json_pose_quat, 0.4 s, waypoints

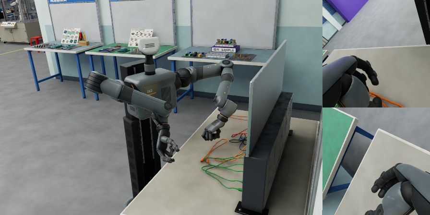R 547 -242 204, 97 4 -23, -17 -56 -81, 37, tips 17 20 124, 26 73 125, 6 74 125, -13 40 67. L 397 160 60, -1 1 -100, 26 96 1, 12, tips 17 -27 107, 26 -66 109, 6 -44 75, -13 -40 66. Base. Camera 1465 -947 921, -75 54 -39, 60 80 -6
{"right": {"position": [0.547, -0.242, 0.204], "rotation": [0.305, -0.700, 0.357, -0.539], "gripper": 0.037, "thumb": [0.017, 0.020, 0.124], "index": [0.026, 0.073, 0.125], "middle": [0.006, 0.074, 0.125], "ring": [-0.013, 0.040, 0.067]}, "left": {"position": [0.397, 0.160, 0.060], "rotation": [0.006, -0.133, -0.991, -0.006], "gripper": 0.012, "thumb": [0.017, -0.027, 0.107], "index": [0.026, -0.066, 0.109], "middle": [0.006, -0.044, 0.075], "ring": [-0.013, -0.040, 0.066]}, "base": [0.000, 0.000, 0.000]}

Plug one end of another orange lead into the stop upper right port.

{"right": {"position": [0.546, -0.242, 0.204], "gripper": 0.036, "ring": [-0.013, 0.040, 0.068]}, "left": {"position": [0.459, 0.121, 0.080], "rotation": [0.001, 0.137, -0.991, -0.005], "thumb": [0.017, -0.026, 0.107], "ring": [-0.013, -0.041, 0.066]}}
